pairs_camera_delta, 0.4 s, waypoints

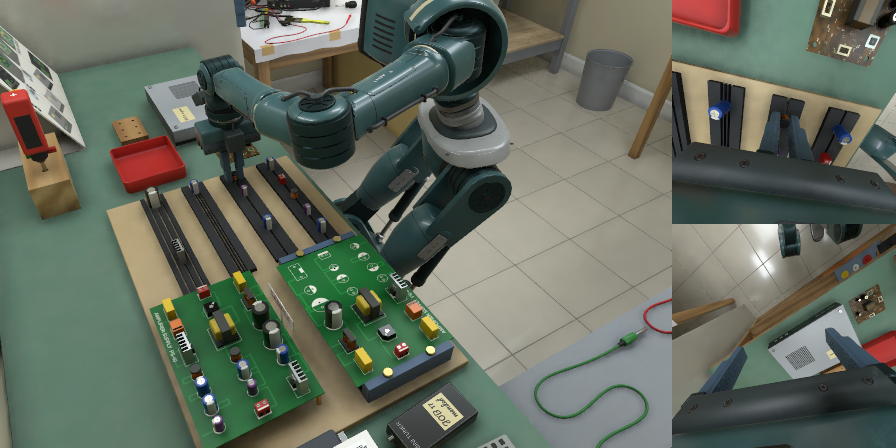R -220 -491 1225, 0 75 66, 15 65 -74, 110. L -203 -101 1054, -1 75 66, 87 -32 38, 13. Base. Camera 656, 0 -75 -66

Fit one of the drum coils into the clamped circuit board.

L: position x=+1 y=-9 z=-9 rotation rx=+0.0 ry=-0.1 rz=+0.0 grip=-13
